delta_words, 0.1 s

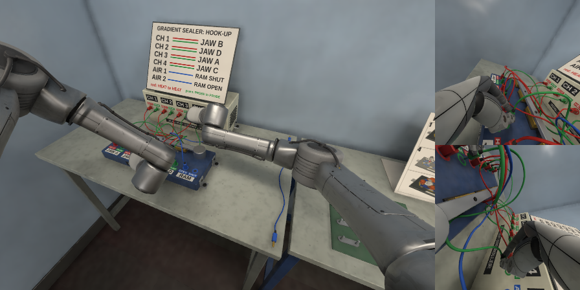R -86 484 695, 12 75 65, -91 -17 37, 0, tips 17 40 134, 18 61 135, 7 48 68, -11 47 60. L -257 500 515, 18 55 82, 98 0 -21, 0, tips 17 -40 134, 18 -61 135, 7 -49 68, -11 -47 60. Base. Head 0 41. Camera 586, 0 66 75, 100 0 0

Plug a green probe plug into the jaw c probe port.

R up 1 near 1 tipaway 0 open 1t503521492i504480491m500501498r500501499 L up 1 near 1 tipaway 0t505462479i508539477m500500500r500500500 B500500500
